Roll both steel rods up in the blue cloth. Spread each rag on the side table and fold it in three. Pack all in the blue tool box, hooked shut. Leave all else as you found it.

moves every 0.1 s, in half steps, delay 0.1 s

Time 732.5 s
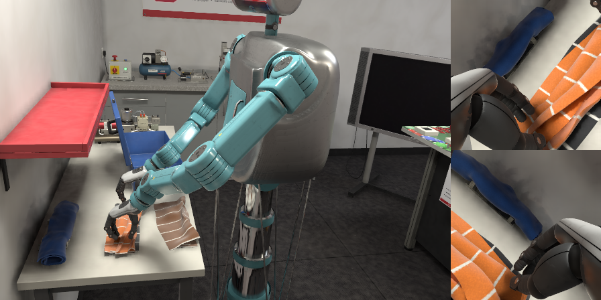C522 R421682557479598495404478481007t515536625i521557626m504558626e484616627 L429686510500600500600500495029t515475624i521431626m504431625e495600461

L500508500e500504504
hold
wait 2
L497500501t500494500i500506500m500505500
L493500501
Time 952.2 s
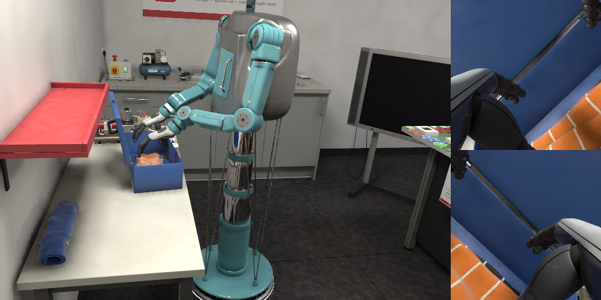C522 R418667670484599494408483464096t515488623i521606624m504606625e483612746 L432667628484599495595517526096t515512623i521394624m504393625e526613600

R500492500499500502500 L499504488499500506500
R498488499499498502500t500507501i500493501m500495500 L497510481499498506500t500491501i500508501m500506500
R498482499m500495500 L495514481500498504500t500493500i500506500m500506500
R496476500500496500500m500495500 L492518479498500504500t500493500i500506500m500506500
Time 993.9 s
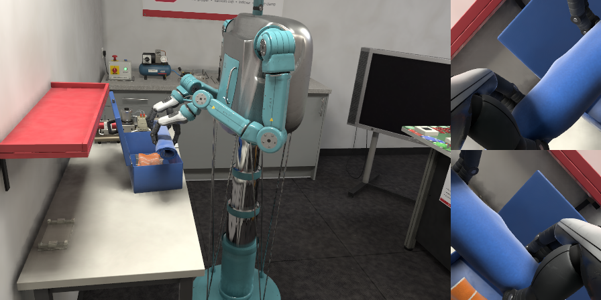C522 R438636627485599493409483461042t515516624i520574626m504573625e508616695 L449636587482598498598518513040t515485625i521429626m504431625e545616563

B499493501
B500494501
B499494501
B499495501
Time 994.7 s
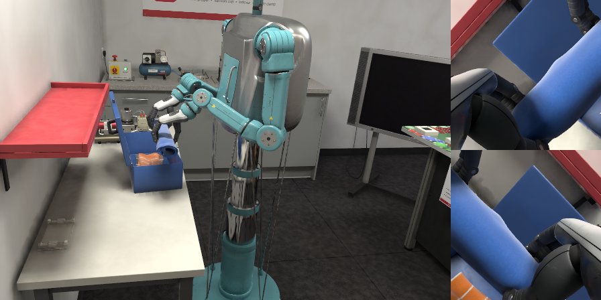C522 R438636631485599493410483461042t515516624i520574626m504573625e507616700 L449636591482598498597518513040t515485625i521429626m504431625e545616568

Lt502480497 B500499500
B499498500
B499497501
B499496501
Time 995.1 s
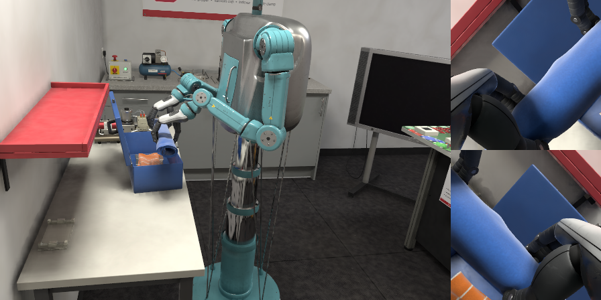C522 R438636631485599493410483461042t515516624i520574626m504573625e507616701 L449636592482598498597518513040t515485625i521429626m504431625e545616569

B500495501
B499494500
B499494501
B499493501
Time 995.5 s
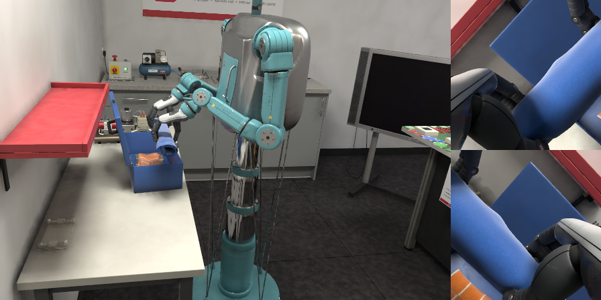C522 R437636633485599493410483460042t515516624i520574626m504573625e507616703 L448636594482598498597518513040t515485625i521429626m504431625e545616571

B499492501
B499491501
B499491501
B498490501
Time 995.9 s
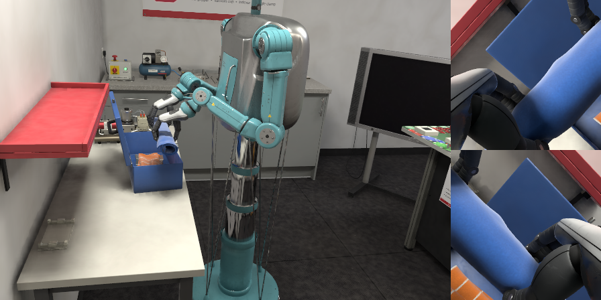C522 R437636637485599493410483460042t515516624i520574626m504573625e506616706 L448636597482598498597518514040t515485625i521429626m504431625e545616574

B498490502
B498490502
B498490501
B499490501
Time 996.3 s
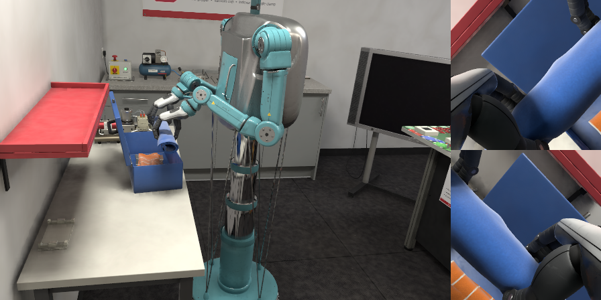C522 R436636641485599493410483460042t515516624i520574626m504573625e505616710 L448636601482598498597518514040t515485625i521429626m504431625e544616579

B499489502
B498489502
B498490501
B499491501
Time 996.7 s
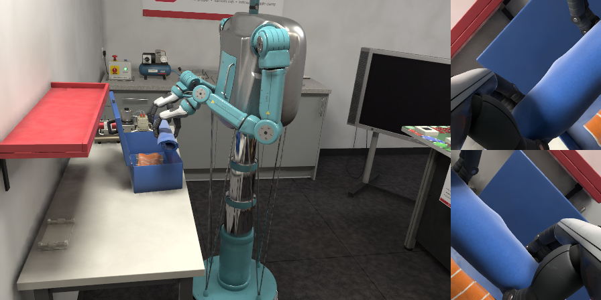C522 R435636645485599493410483459042t515516624i520574626m504573625e504616715 L447636605482598497597518515040t515485625i521429626m504431625e544616583

B499491501
B498491501
B498491501
B499492502
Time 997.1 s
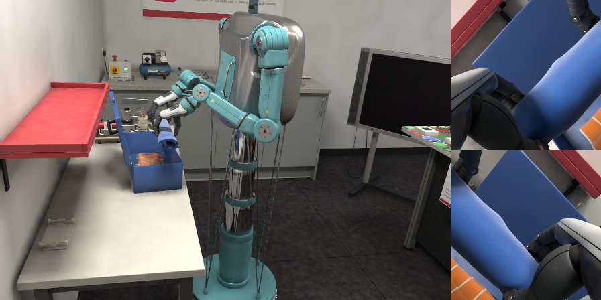C522 R435636648485599493410483459042t515516624i520574626m504573625e504616719 L447636609482598497597518515040t515485625i521429626m504431625e544616587

B499493501
Rm500492498 B499494501
B499495501
B500496501
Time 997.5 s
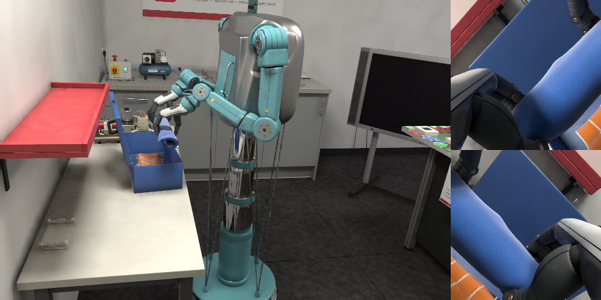C522 R435636651485599493411483459042t515516624i520574626m504573625e503616722 L447636612482598497597518515040t515485625i521429626m504431625e544616591

B500496500
hold
B499499500
hold
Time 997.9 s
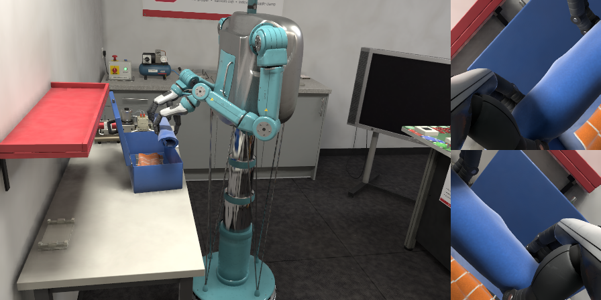C522 R434636652485599493411483459042t515516624i520574626m504573625e503616723 L446636613482598497597518515040t515485625i521429626m504431625e543616592

B500499500
B500498500
B500497501
B499496501
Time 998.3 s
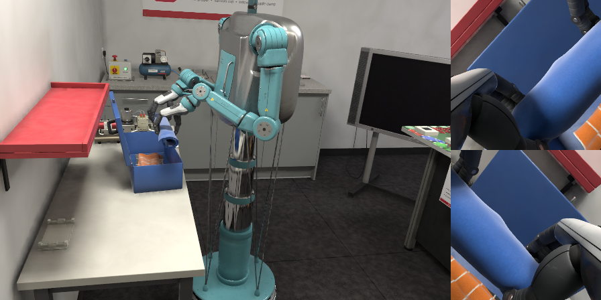C522 R434636653485599493411483458042t515516624i520574626m504573625e503616724 L446636614482598497597518515040t515485625i521429626m504431625e543616593

B499495501
B499494501
B499493501
B499492501
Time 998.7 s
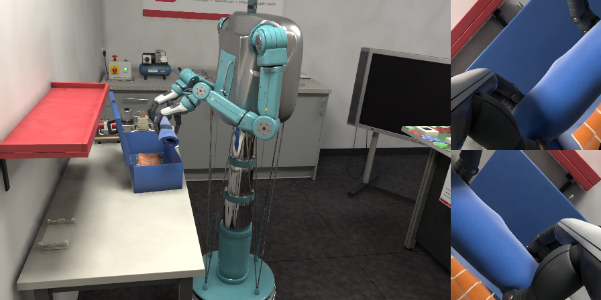C522 R434636655485599493411483458042t515516624i520574626m504573625e502616726 L446636616482598497597518516040t515485625i521429626m504431625e543616595

B499492501
B499491501
B498490501
B498490501
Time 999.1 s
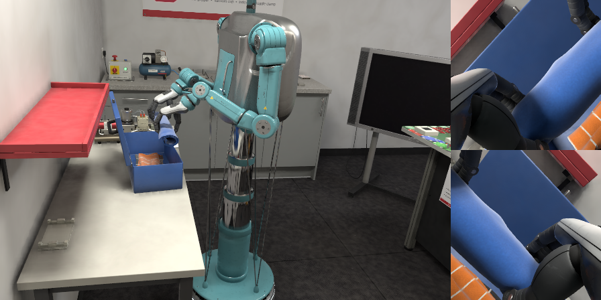C522 R433636658485599493411483458042t515516624i520574626m504573625e501616729 L446636619482598497597518516040t515485625i521429626m504431625e543616599

B498490502
B499490502
B499490501
B498490501
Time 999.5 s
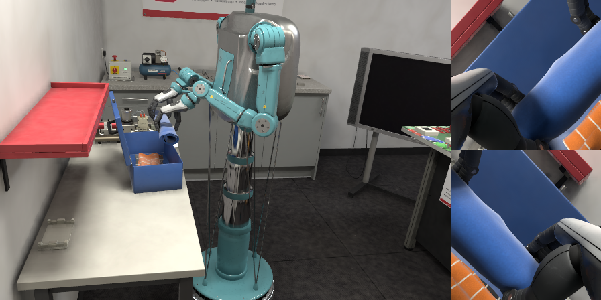C522 R433636662485599492411483457042t515516624i520574626m504573625e500616734 L445636623482598497597518517040t515485625i521429626m504431625e543616603

B498490502
B499490502
B499490501
B498491501
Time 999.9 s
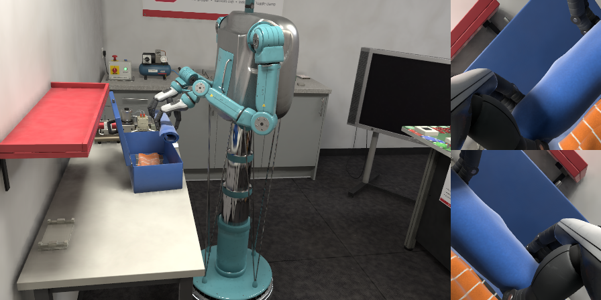C522 R432636666485599492411483457042t515516624i520574626m504573625e499616738 L445636627482598497597518517040t515485625i521429626m504431625e542616608

B498492501
B499493501
B499493501
B499494501
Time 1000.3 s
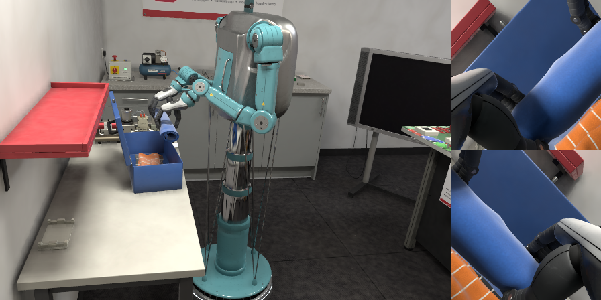C522 R432636670485599492411483457042t515516624i520574626m504573625e499616742 L445636631482598497597518517040t515485625i521429626m504431625e542616611

B499495501
B500497500
B500498500
hold
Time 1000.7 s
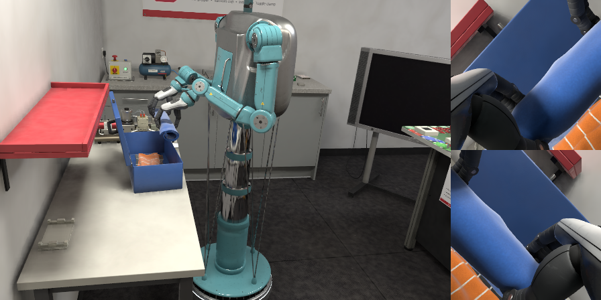C522 R431636672485599492411483457042t515516624i520574626m504573625e498616744 L444636633482598497597518517040t515485625i521429626m504431625e541616614

B500498500
B499493501
B498490502
B498492501
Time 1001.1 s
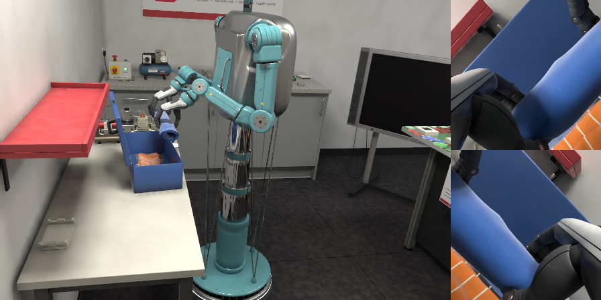C522 R431636673485599492412483456042t515516624i520574626m504573625e498616745 L444636634482598497597518518040t515485625i521429626m504431625e541616615

hold
hold
hold
hold
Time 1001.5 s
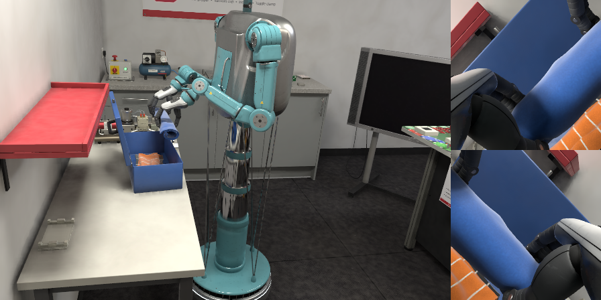C522 R431636674485599492412483456042t515516624i520574626m504573625e497616747 L444636635482598497597518518040t515485625i521429626m504431625e541616617

hold
hold
Li500512497
hold
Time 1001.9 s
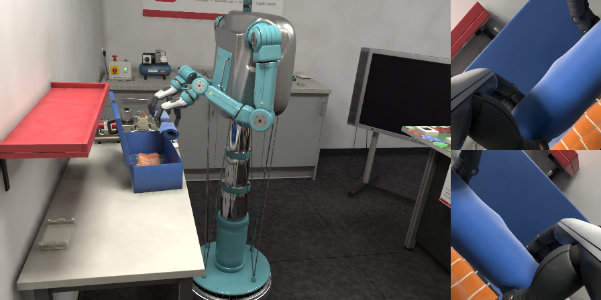C522 R431636675485599492412483456042t515516624i520574626m504573625e497616747 L444636636482598497597518518040t515485625i521429626m504431625e541616617

hold
hold
R495502498e490500502 L495500498e493500490
R489508491e477498503 L489506491e487498479
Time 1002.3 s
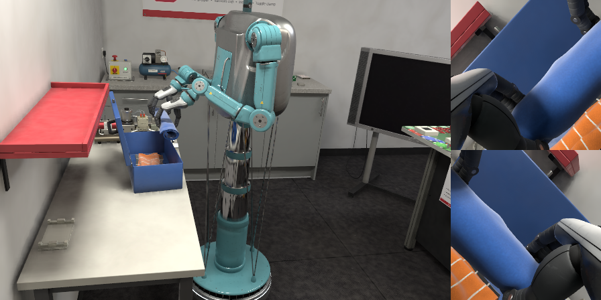C522 R431636674485599492412483456042t515516624i520574626m504573625e497616747 L444636636482598497597518518040t515485625i521429626m504431625e541616617

R480514485e464496506 L480516487e480496467
R474520484e456496507 L474522484e479496473
R472526483e454494506 L472526483500500500500e480498485
R472532483e466496498 L472530483e483498490
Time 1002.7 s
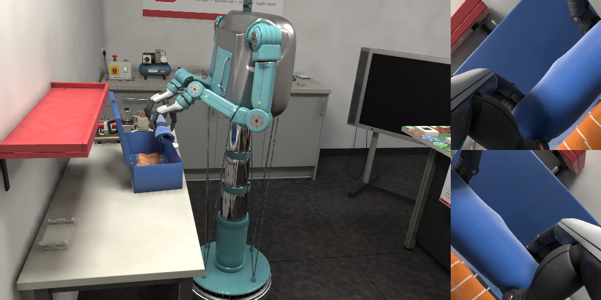C522 R426640671485599492412483456042t515516624i520574626m504573625e491615748 L439641632483598497597518518040t515485625i521429626m504431625e538615612

R473534486e480498491 L474532484
R475536487e487498490 L478536486501500498500
R478538490e489498491 L478538490
R479540493501500498500e487498490 L479540493501500498500
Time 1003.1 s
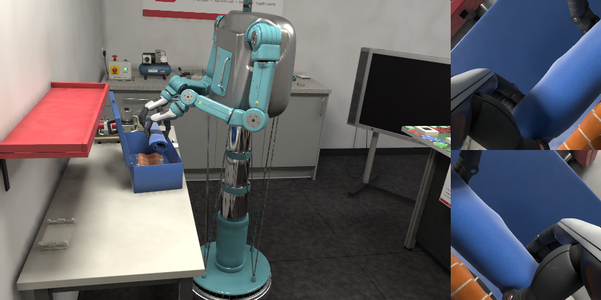C522 R420649668485599492412484456042t515516624i520574626m504573625e485615746 L434649629484599497597517518040t515485625i521429626m504431625e534615610

R481542494e478496495 L481542494501500498500e480498491
R483544495501500498500e470494500 L483544495501500498500e476494481
R486546496e477494498 L486546496501500498500e480496487
R491546496501500498500 L491544496501500498500
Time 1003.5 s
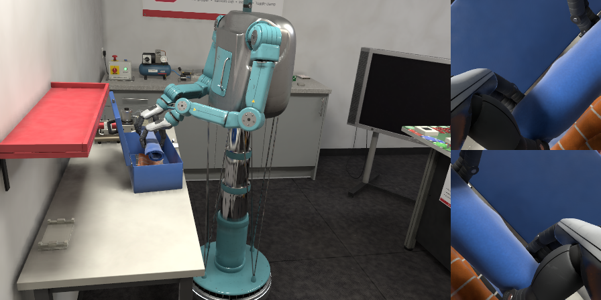C522 R416659667487599493411485456042t515516624i520574626m504573625e481614745 L429659628485599497597515518040t515485625i521429626m504431625e530614609

R496544498502500496500 L496544498502500496500
R500544500502500495500 L500546500501500494500e484496497
R500546500502500495500 L500546500501500494500e479494488
R500546500502498495500 L500546500501500494500e480496491
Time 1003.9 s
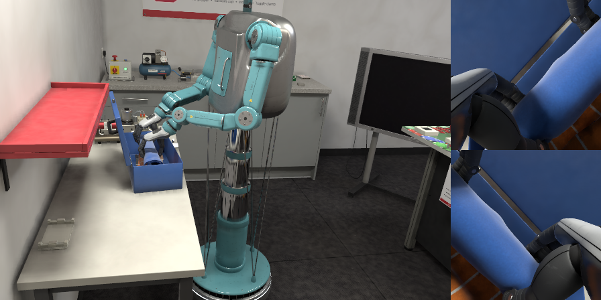C522 R415669667490599495411489456042t515516624i520574626m504573625e480614743 L429669628489599498598511518040t515485625i521429626m504431625e527614609

R500540500502498495500 L500540500502500495500
R500530500502500496500 L500530500502500496500
R500520500501500498500 L500520500501500498500
R502512501501500498500 L502512501501500498500
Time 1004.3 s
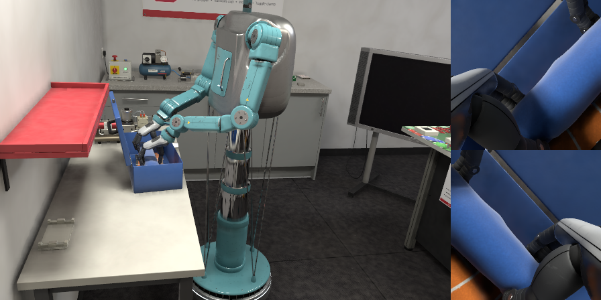C522 R415678667493600496411492456042t516516624i520574626m504573625e479614740 L428678628492600498598508518040t515485625i521429626m504431625e523613609

R502504501 L502504501
hold
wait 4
L501498498
hold
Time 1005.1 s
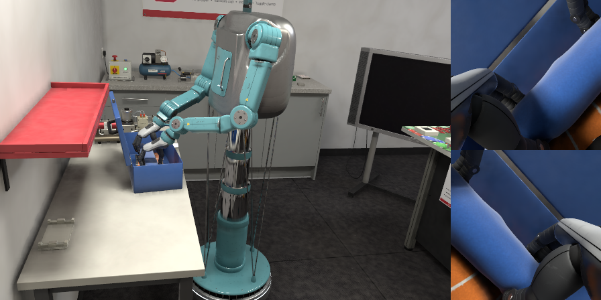C522 R415679667494600497411493456042t516516624i520574626m504573625e478614739 L429679628493600499598507518040t515485625i521429626m504431625e523613609

Ri500484496
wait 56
R500498500
R500502500 L500500500501500498500
R500506500 L500504500
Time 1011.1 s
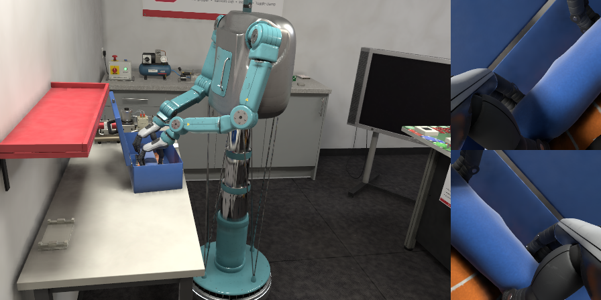C522 R415679667494600497411493456042t516516624i521574626m504573625e478614739 L429679628493600499598507518040t515485625i522429626m504431625e523613609

R500508500502500501500 L500506500499502497500
R500506500503500499500 L502506501
R500506500 L502506501501500498500
R502506501 L502506501
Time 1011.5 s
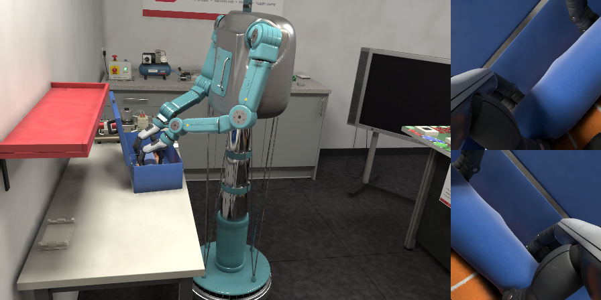C522 R415681667494600498411494456042t516516624i521574626m504573625e478614738 L429681627494600498598506518040t516485625i522429626m504431625e522613609

R502506501 L500506500501500498500
R502506501501500498500 L500506500
R500506500 L502506501501500498500
R501506498501500498500 L502506501501500498500
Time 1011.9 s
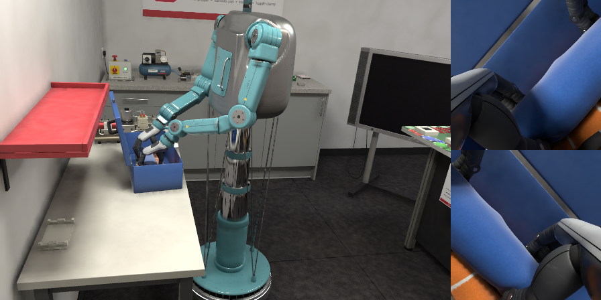C522 R416684667495600498410495456042t516516624i521574625m504573625e478613737 L429683628495600499598505518040t516485625i522429626m504431625e521613610

R502506501 L502506501501500498500
R502506501 L500506500501500498500t500481497
R502506501501500498500 L502508501
R502508501 L502508501499500497500
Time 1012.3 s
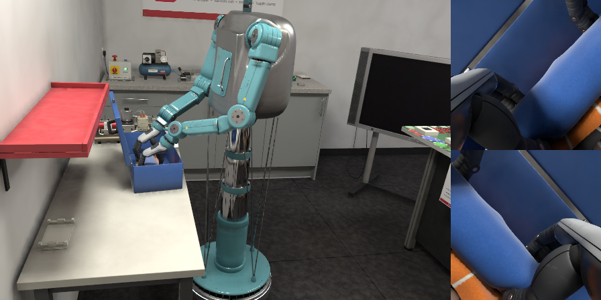C522 R416686667496600499410496456042t516516624i521574625m504573625e478613736 L429685628497600499598503518040t516485625i522429626m504431625e520613611

R502508501501500498500 L502508501500500496500
R500508500 L500508500
R500506500 L502506501
R500496500 L500496500
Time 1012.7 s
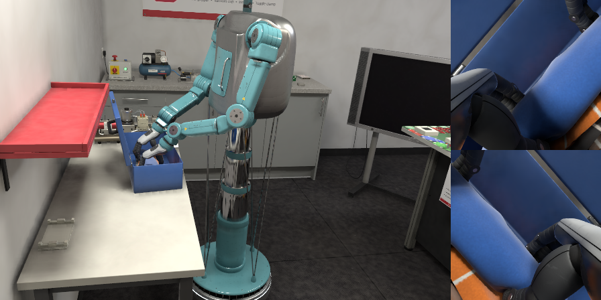C522 R416687667497600499410497456042t516516624i521573625m504573625e477613734 L429687628498600499598502518040t515485625i521429626m504431625e519613612

hold
hold
hold
hold
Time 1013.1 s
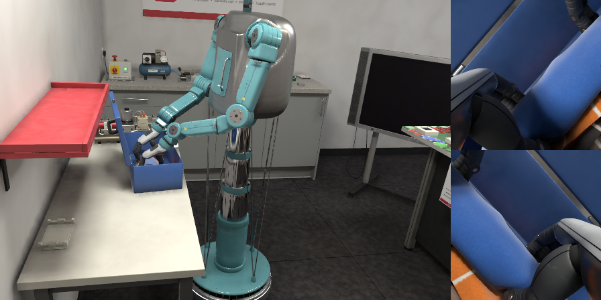C522 R416687667498600499410498456042t516516624i521573625m504573625e477613734 L429687628499600499598501518040t515485625i521429626m504431625e519613611

hold
L502498501502500501500t501480496
R503500499498498499500 L502500501
R503502499 L502502501
L500502500i499512497
L500502500t501479496i499513497m500507498
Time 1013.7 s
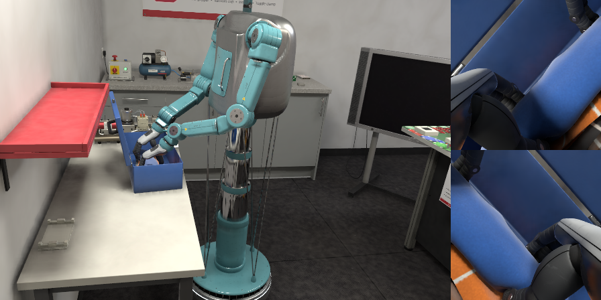C522 R416687667498600499410498455042t516516624i521573625m504573625e477613735 L429687628498600500598502518039t516485624i521429626m504431625e519613611

R500500500
Lt501478496
hold
L500496500
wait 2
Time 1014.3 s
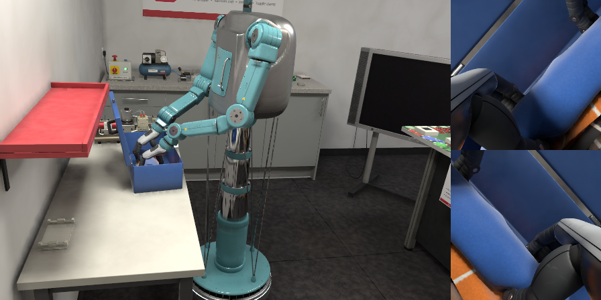C522 R416688667498600499410498455042t516516624i521573625m504573625e477613735 L429687628498600500598502518039t515485624i521429626m504431625e519613611

hold
L500496500
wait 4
R500504500501500498500t501518498i500490499m500496499 L500504500t501484498i500508498m501503499
Rt500499502i500507502m500511501 L500508500t500502502i500491502m500486502
Rt500482502i500521502m500526501 L500504500499500502500t500517501i500475501m500475502
R503500499499500502500t500476499i500525499m500524501 L500498500t500523500i500470499m500471501
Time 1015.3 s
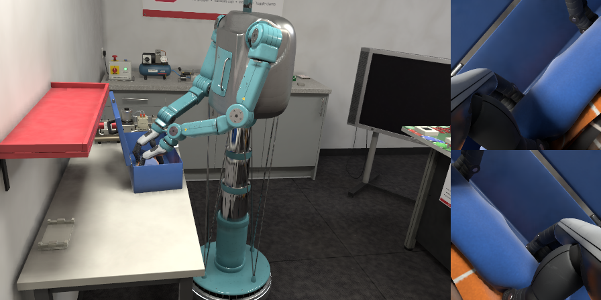C522 R416688667499600499410499456045t516516625i521576626m504575626e477613734 L429688628498600500598502518042t515485625i521427626m504428626e519613612

R500498500t500473495i500521497m500522498 L502498501499500502500t500527496i500475496m500477498
R500494500498500504500t500484496i500512497m500511498 L503496499t500522494i500488497m500486497
R500492500498500504500t499494499i500507498 L504494500499500502500t499517494i500497499m500494498
R502492501498500504500 L504492500498500504500t499509497
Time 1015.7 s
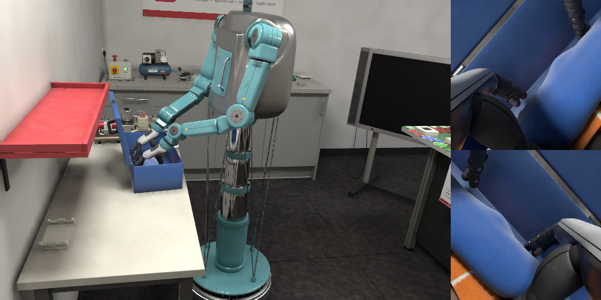C522 R416687667498600499410497456096t516489623i521600626m504603625e477613735 L429687628497600499598504518096t516510624i521397625m504398626e519613612

R500494500498500504500t500503501 L500492500499500506500t499497501
R500494500498500505500 L498494499t500493503i500499500
R500492500498500505500 L498492499498500504500
R499492502 L500492500498500504500t500496501
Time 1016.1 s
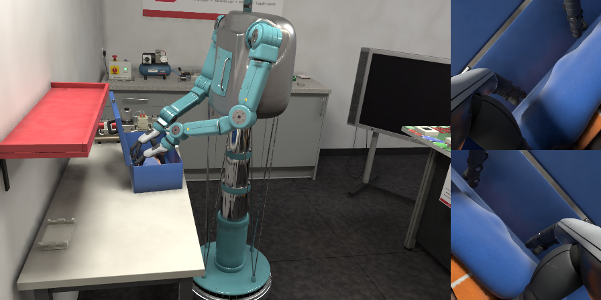C522 R416686667494600497411494456096t515489623i521604625m504604625e479614736 L429686628493600499598507518096t515514622i521396625m504396625e521614612

R500494500499500502500 Lt500498501
R500498500
hold
hold
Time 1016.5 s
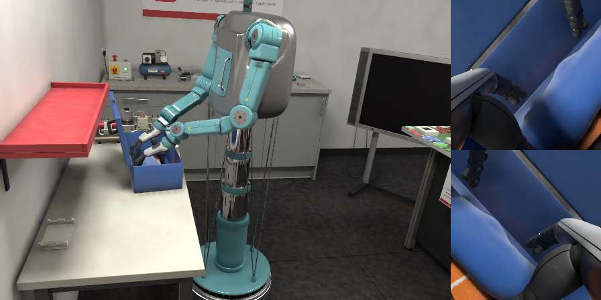C522 R416685667493600496411492456096t515490624i521604625m504604625e479614737 L429685628492600498598508518096t515511623i521396625m504396625e522614612

hold
hold
hold
R498500499
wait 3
R504490502 L502488501501500503500
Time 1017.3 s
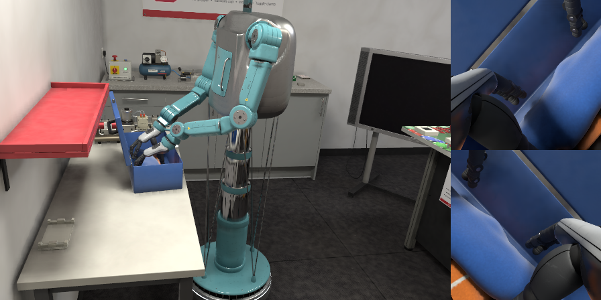C522 R415685667493600496411492456096t515490624i521604625m504604625e479614736 L429685628492600498598508518096t515511624i521396625m504396625e522614612

R505478502499500502500 L503476503
R507466503 L505464502
R507456503499500502500 L505456502499500502500
R504446502498500504500 L506446501498500504500
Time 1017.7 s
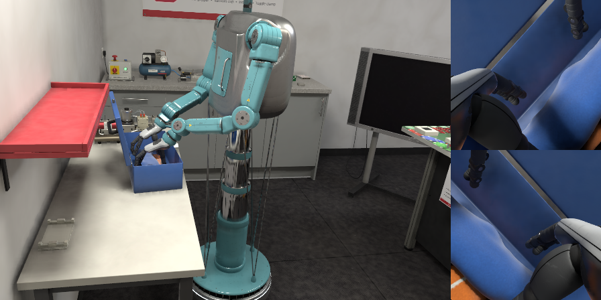C522 R417679667492600496411491456096t515490624i521604625m504604625e481614739 L430679628490600499598510518096t515511624i521396625m504396625e524614610

R504440502498500505500 L504440502499500506500
R500438500498500505500 L501438498499500506500
R498444499498500504500 L498444499498500504500
R498466499499500502500 L496466498499500502500
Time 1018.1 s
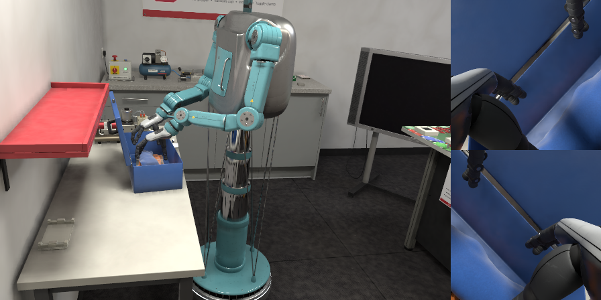C522 R417667667488599494411487456096t515490624i521604625m504605625e482614743 L430666628486599498597514518096t515511624i521396625m504396625e528614608

L498488499
hold
R500500500
R500496500t500505501i500497501m500496501 L500500500t500494501i500504501m500504501
R497486503t500510501i500492501m500491501 L500490500t500489501i500510501m500509501
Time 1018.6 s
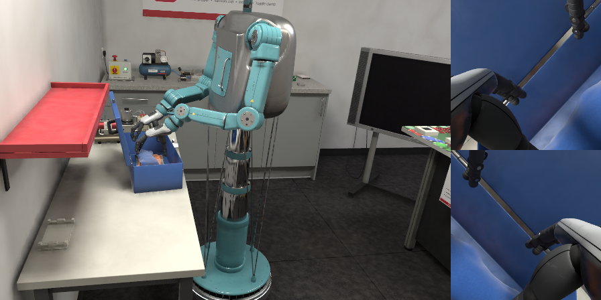C522 R417664667488599494411486456096t515490624i521604625m504605625e482614744 L430664628486599498597514518096t515511624i521396625m504396625e529614607

R493474506499502502500t500513500i500489500m500488500e492496509 L501478498499500502500t500486500i500513500m500512500e501498487
R491458511t500511500i500490500m500489500 L504462495t500489500i500510500m500511500
R488444512499502502500t500510499i500491499m500489499 L509452495499498502500t500489500i500509500m500511500
R483432514499504502500t500512500i500489500m500488500 L511444496498498504500t500487500i500511500m500512500
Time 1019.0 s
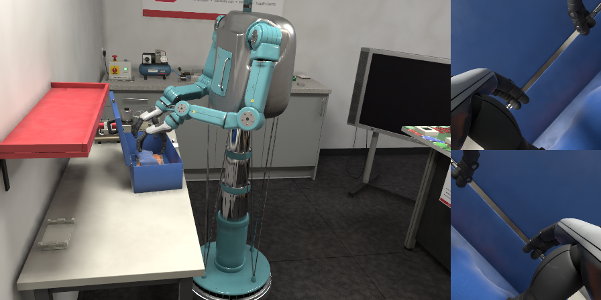C522 R416659669487599494411485457075t516503625i521593626m504593625e481614746 L430659628485599497597515518073t515497624i521409626m504407625e529613605

R478426514t500512500i500489500m500488500 L512440497498498504500t500488500i500510500m500512500
R478424514500504500500t500505500i500489500m500494500 L512436497498498504500t500496500i500509500m500505500
R476424514t500503500i500495500m500495500 L514434498t500497500i500505500m500505500
R472424514500504500500t500502500i500496500m500497500 L518436499499498502500t500500499i500502500m500501500
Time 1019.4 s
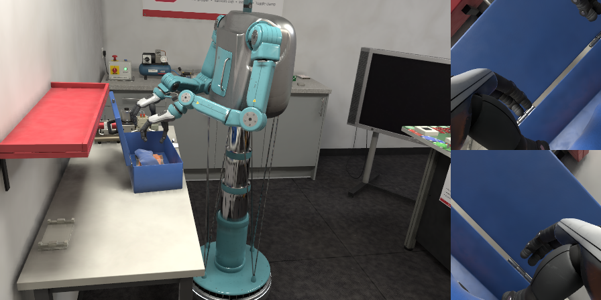C522 R412644672486599493410484459050t515515624i521580626m504580625e477613747 L433646627482598496596518519049t515484624i521421626m504420626e531613603

R472424514t500504500 L521436498499498502500t500492499i500505499m500504499
R470424513500504500500t500501500e457482494 L522436499499498502500t500501500i500501500m500501500e500496489
R467426511t500503500i500497500m500498500 L520438500499498502500t500494500i500505499m500503499e496496489
R462428507t499500500i501500500m500499500 L518440499499498502500t500502500i500498500m500501500
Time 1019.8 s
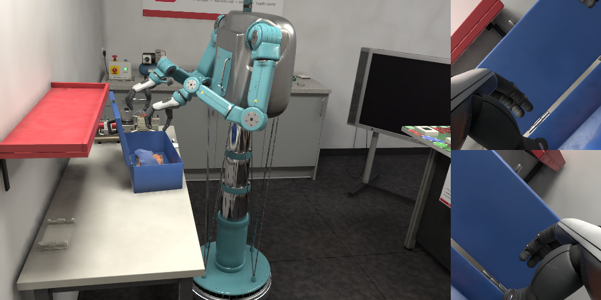C522 R406627675485599494409484461044t516517624i521576625m504577625e469610746 L437633626481598496596520520041t515481624i521426625m504423625e532613602

R460428502501502498500i500501500 L514440498t500501500
R455426498 L513442499500498500500
R449430493501500498500 L512444499
R441452489 L512444499500498500500
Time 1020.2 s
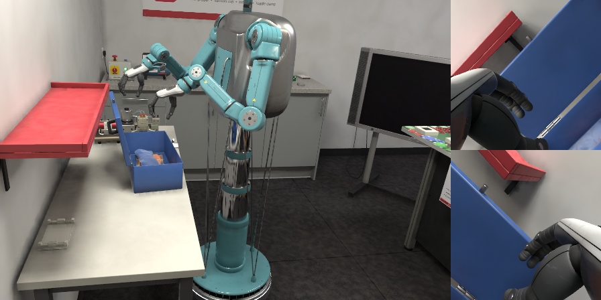C522 R397612675486599494409485462044t515517624i521576626m504576625e459604742 L440620626480598495595521522043t515482624i521424625m504424625e529612601

R438474486502500496500 L510446498
R442492483 L510456498
R449500482 L506466496
R463504484500500500500e479480488 L504476495
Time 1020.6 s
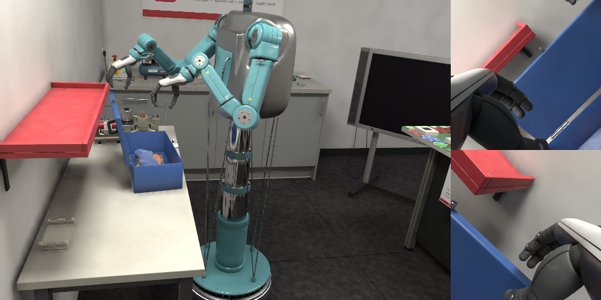C522 R385605673488599495408487462044t515517624i521576625m504576625e449597735 L443609626479598495595521522043t515482624i521424625m504424625e524611602

R474504489e481482498 L503482497
R486504496
hold
R500500500
